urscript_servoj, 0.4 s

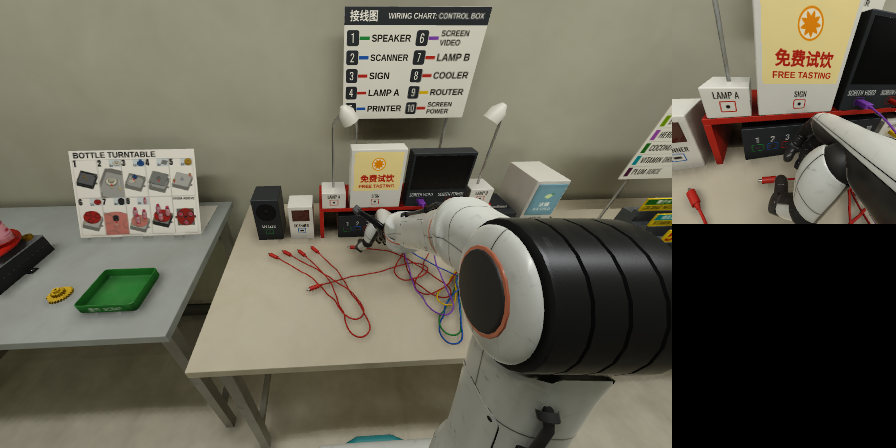R joints 4 6 122 -99 -6 140, 690 29 55, 32 42 -85, 87 -49 8, 13, tips 24 42 155, 24 91 157, 9 62 105, -14 57 94, -30 55 85. Torso joints 341. Base. Head -3 37. Camera 28 152 622, 80 -4 -60, -5 -100 0
servoj([0.0682, 0.1104, 2.1261, -1.7348, -0.1077, 2.4432])
rq_move(230)
set_thumb([0.024, 0.042, 0.155])
set_index([0.024, 0.091, 0.157])
set_middle([0.009, 0.062, 0.105])
set_ring([-0.014, 0.057, 0.094])
set_little([-0.030, 0.055, 0.085])
set_torso([0.341])
set_base([0.000, 0.000, 0.0000])
set_head([-0.0513, 0.6441])

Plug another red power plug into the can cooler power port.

servoj([0.0927, 0.2274, 2.0377, -1.8562, -0.2767, 2.5665])
set_thumb([0.025, 0.042, 0.155])
set_index([0.024, 0.092, 0.157])
set_little([-0.030, 0.056, 0.084])
